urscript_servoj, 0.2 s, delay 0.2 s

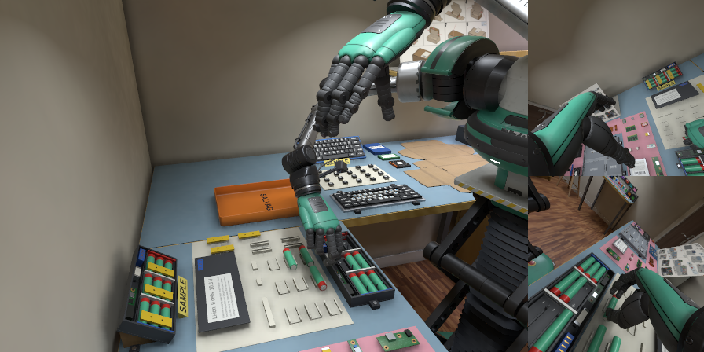R joints 77 60 -91 101 113 -46 -61, 454 -145 60, 3 8 -100, 11 99 9, 26, tips 15 26 125, 24 67 125, 6 67 125, -10 40 66, -22 39 59. L joints 97 13 -56 91 53 -110 60, 519 -10 408, 0 0 -100, -100 0 0, 96, tips 15 12 123, 21 -106 124, 4 -106 125, -13 -107 122, -28 -104 102. Torso joints 261. Base. Camera 833 347 531, -39 -82 -41, -90 44 -3
servoj([1.3416, 1.0460, -1.5950, 1.7610, 1.9747, -0.7982, -1.0564]) # right
rq_move(186) # right
set_thumb([0.015, 0.026, 0.125]) # right
set_index([0.024, 0.067, 0.125]) # right
set_middle([0.006, 0.067, 0.125]) # right
set_ring([-0.010, 0.040, 0.066]) # right
set_little([-0.022, 0.039, 0.059]) # right
servoj([1.6889, 0.2333, -0.9749, 1.5879, 0.9168, -1.9261, 1.0415]) # left
rq_move(0) # left
set_thumb([0.015, 0.012, 0.123]) # left
set_index([0.021, -0.106, 0.124]) # left
set_middle([0.004, -0.106, 0.125]) # left
set_ring([-0.013, -0.107, 0.122]) # left
set_little([-0.028, -0.104, 0.102]) # left
set_torso([0.261])
set_base([0.000, 0.000, 0.0000])

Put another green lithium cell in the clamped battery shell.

servoj([1.4007, 1.1665, -1.7051, 1.9521, 1.3212, -0.5584, -0.0309]) # right
rq_move(187) # right
set_index([0.024, 0.066, 0.125]) # right
set_little([-0.021, 0.039, 0.059]) # right
set_base([0.000, 0.000, -0.0001])
